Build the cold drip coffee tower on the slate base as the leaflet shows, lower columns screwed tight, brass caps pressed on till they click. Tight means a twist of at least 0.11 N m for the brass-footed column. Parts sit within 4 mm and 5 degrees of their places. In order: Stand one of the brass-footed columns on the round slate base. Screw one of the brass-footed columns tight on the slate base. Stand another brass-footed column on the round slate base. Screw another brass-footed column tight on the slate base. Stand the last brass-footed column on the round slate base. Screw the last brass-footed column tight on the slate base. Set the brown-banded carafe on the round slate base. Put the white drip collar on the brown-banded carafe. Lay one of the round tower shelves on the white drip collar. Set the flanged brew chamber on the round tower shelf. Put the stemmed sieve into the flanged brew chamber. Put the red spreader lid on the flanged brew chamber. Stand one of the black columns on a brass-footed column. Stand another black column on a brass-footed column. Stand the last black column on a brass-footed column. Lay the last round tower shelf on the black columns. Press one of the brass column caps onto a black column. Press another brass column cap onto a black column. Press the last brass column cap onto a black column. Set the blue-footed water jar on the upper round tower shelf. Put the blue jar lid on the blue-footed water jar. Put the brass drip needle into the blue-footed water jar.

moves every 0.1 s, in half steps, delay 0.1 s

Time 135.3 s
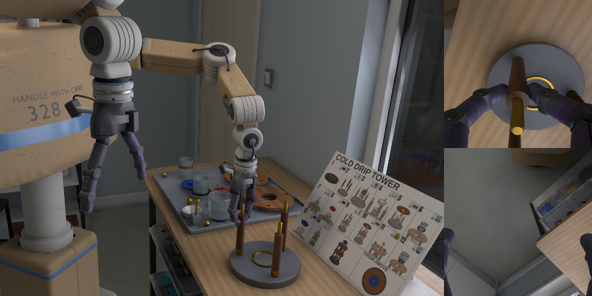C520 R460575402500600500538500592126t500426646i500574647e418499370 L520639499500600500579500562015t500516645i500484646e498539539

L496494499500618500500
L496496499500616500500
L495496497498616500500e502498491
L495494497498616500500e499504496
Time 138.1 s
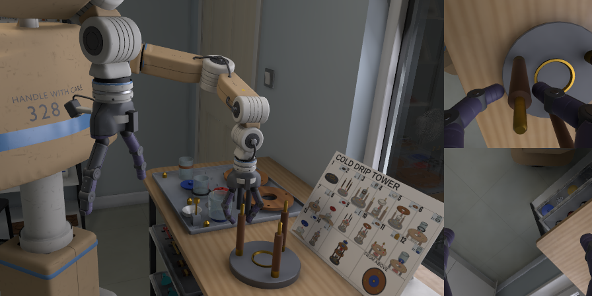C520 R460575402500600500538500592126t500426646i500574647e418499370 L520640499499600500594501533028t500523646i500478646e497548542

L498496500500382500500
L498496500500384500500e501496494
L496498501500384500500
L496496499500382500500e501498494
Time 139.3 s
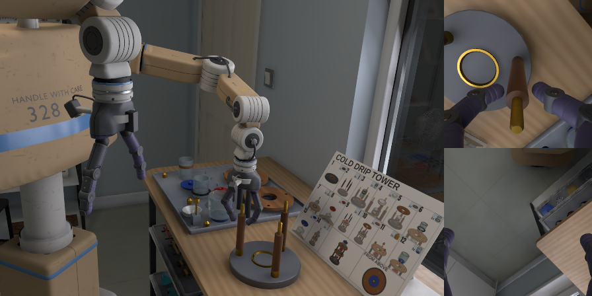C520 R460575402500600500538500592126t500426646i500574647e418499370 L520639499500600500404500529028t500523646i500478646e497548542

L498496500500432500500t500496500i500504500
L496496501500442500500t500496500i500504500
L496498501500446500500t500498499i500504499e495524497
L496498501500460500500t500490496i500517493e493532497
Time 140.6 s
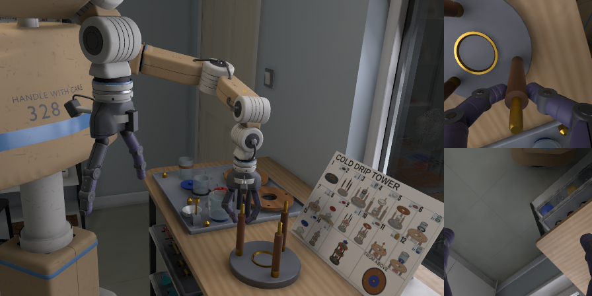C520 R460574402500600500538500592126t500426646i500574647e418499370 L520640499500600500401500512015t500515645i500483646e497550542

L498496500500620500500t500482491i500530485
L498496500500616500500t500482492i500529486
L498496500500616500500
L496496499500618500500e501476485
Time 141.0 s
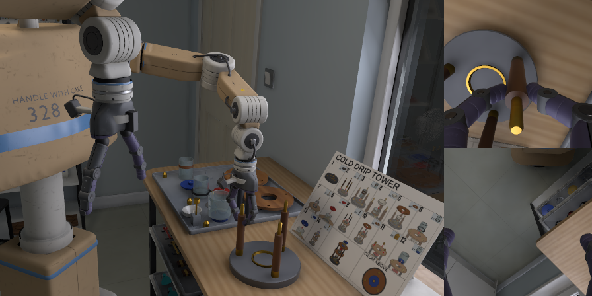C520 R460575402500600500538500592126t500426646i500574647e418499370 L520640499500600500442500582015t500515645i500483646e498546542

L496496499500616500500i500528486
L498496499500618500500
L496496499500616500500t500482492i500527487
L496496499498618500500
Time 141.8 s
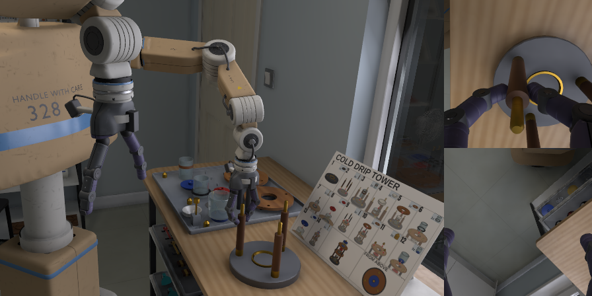C520 R461575402500600500538500592126t500426646i500574647e418499370 L520640499500600500587500549016t500516645i500484646e498537538

L493496497498618500500e501498494
L494496499498616500500e501502498
L494498499500618500500e501506494
L493498497500618500500
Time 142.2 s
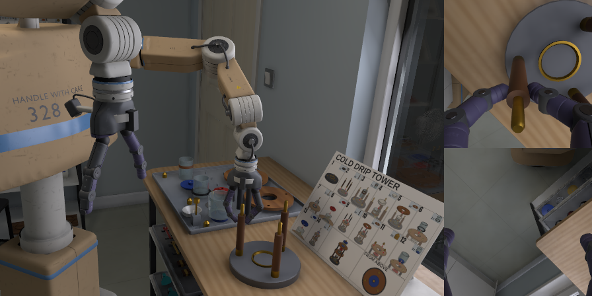C520 R461574402500600500538500592126t500426646i500574647e418499370 L520640499499600500595501469016t500516645i500484646e498536537

L493498497500616500500e502504491
L494496499500616500500e501510498
L494498499500620500500
L494498499500620500500e500502492
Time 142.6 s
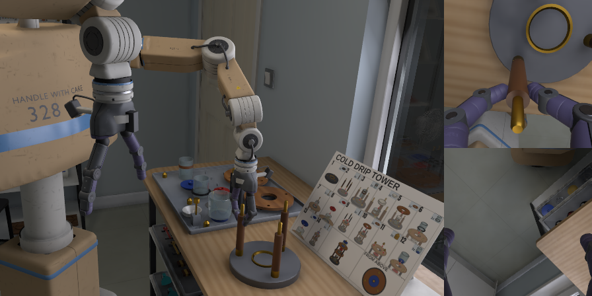C520 R460575402500600500538500592126t500426646i500574647e418499370 L520640499500600500532500405016t500516645i500484646e498536537

L494496499500618500500t500483493i500523490e501506496
L494498499500616500500t500492497i500511496e501510498
L494498501500614500500t500501500i500499500
L494498501500552500500t500503500i500498500
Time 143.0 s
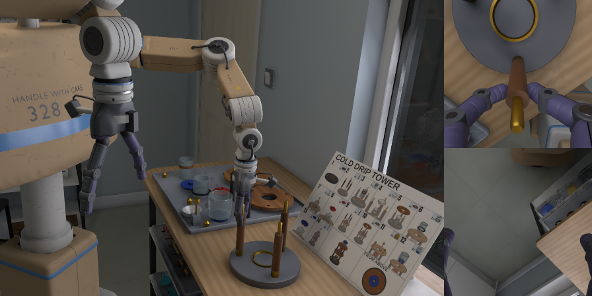C520 R460575402500600500538500592126t500426646i500574647e418499370 L520640499500600500460500408016t500516645i500484646e498536537

L496498501500462500500t500505500i500497500
L498498500500402500500
L498498500500386500500t500502500
L498496500500382500500i500499500
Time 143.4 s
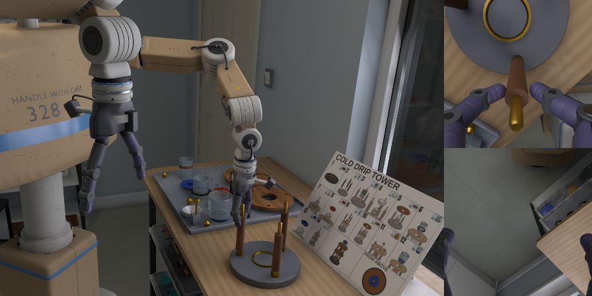C520 R460575402500600500538500592126t500426646i500574647e418499370 L520640499500600500476500403024t500521645i500480646e498539538

L496496501500382500500t500501500i500498500
L496498501500380500500
L496498501500380500500t500502501
L496498501500382500500
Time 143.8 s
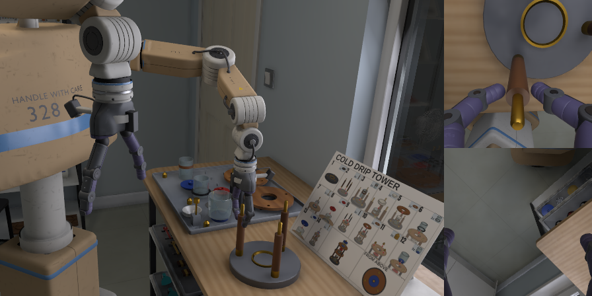C520 R460575402500600500538500592126t500426646i500574647e418499370 L520640499500600500547500412027t500522645i500479646e498543540

L496498501500382500500i500499500
L498496500500382500500
L498496500500382500500e499514496
L496498501502380500500
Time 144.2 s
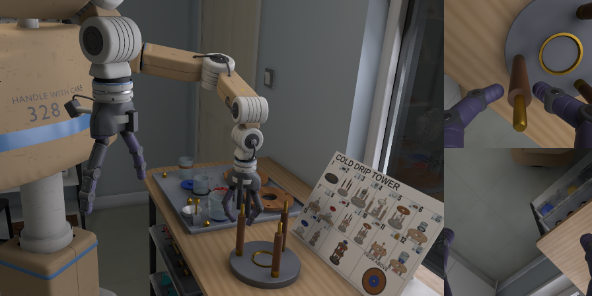C520 R460575402500600500538500592126t500426646i500574647e418499370 L520640499500600499597500475029t500523646i500478646e497547542

L496498501502382500500e500502490
L496498501500384500500
L498496499500382500500e499498494
L496498501500382500500
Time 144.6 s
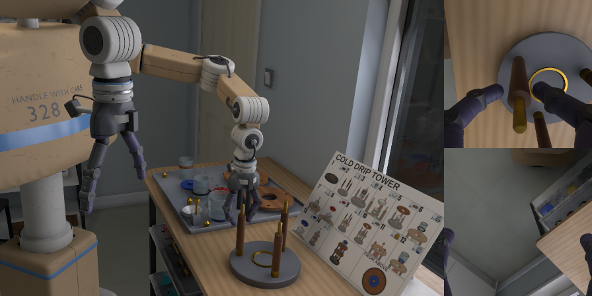C520 R460574402500600500538500592126t500426646i500574647e418499370 L520640499500600500583500556029t500523646i500477646e497548542

L498494500500382500500e501494494
L496496501500382500500
L498496500500384500500e499498496
L496498501500382500500e499500496
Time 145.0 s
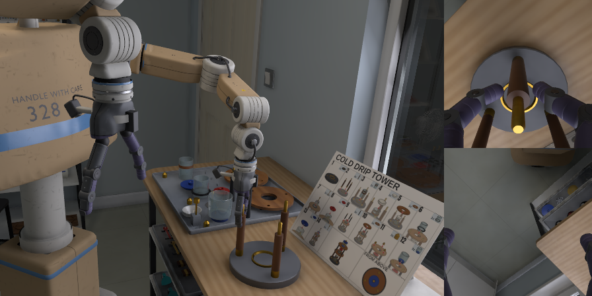C520 R460574402500600500538500592126t500426646i500574647e418499370 L520639499500600500515500599029t500523646i500477646e497548542

L498496500500382500500e499496496
L496498501500382500500
L496498501500380500500t500497500i500502500e500502492
L496498501500384500500t500495500i500504500
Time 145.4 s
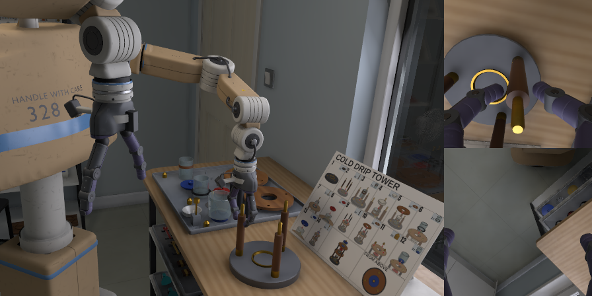C520 R460574402500600500538500592126t500426646i500574647e418499370 L520640499500600500436500577029t500523646i500477646e497549542

L498496500500386500500t500495500i500504500
L496498501500414500500t500495500i500504500
Li500504500
L496496501500490500500t500496498i500506498
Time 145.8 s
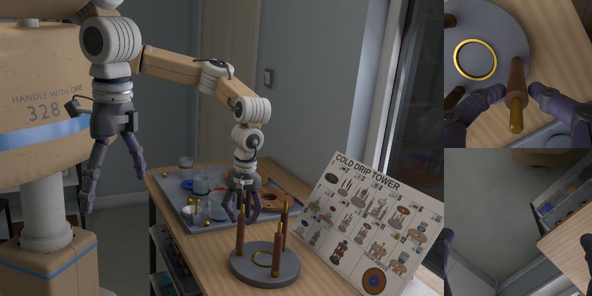C520 R460575402500600500538500592126t500426646i500574647e418499370 L520640499500600500401500513020t500518646i500481646e497551542

Lt500488495i500518493
Lt500482491i500528486
L496496501500502498500i500527487
L496496501500534498500t500482492i500527487
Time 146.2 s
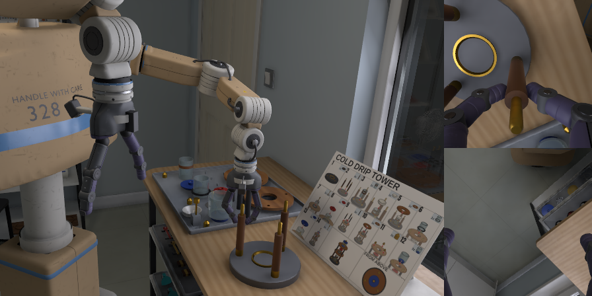C520 R460575402500600500538500592126t500426646i500574647e418499370 L520640499499600500400499508016t500515645i500483646e497551542

L496496501500576500500e503482493
L498496500500604500500
L498496500500612500500
L498496499500612500500
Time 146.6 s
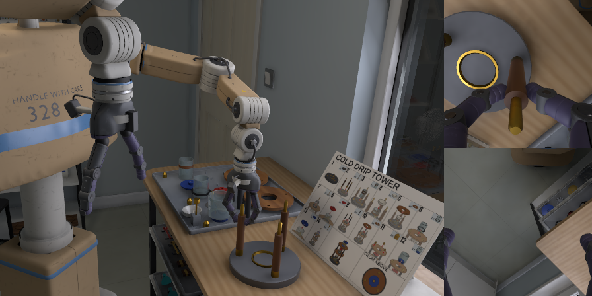C520 R460575402500600500538500592126t500426646i500574647e418499370 L520640499500600500414500550015t500515645i500483646e497549542

L498496499500614500500
L498496499500614500500e501480487
L496496499500614500500
L496496499500614500500
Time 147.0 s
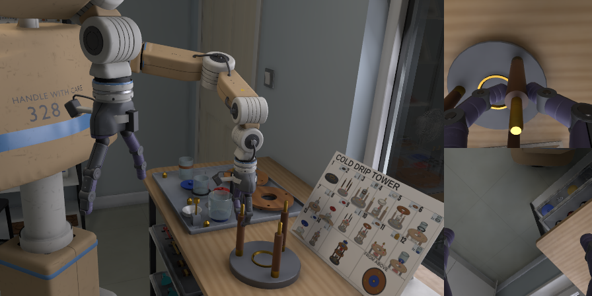C520 R460575402500600500538500592126t500426646i500574647e418499370 L520640499500600500475500597015t500515645i500483646e498545541

L495496497500612500500e499478486
L495496497498612500500
L495496497498616500500
L495496497500614500500
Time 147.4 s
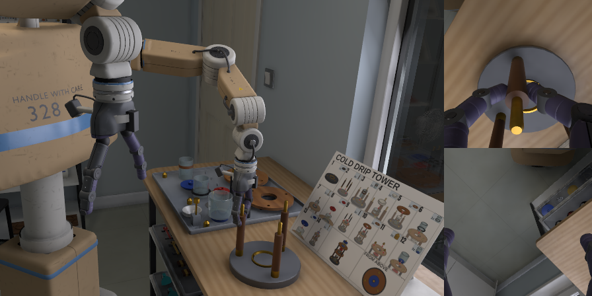C520 R461574402500600500538500592126t500426646i500574647e418499370 L520640499500600500553500585015t500515645i500484646e498541539

L493496497500614498500
L493496497500592500500
L493496497500564500500
L493496497500544500500
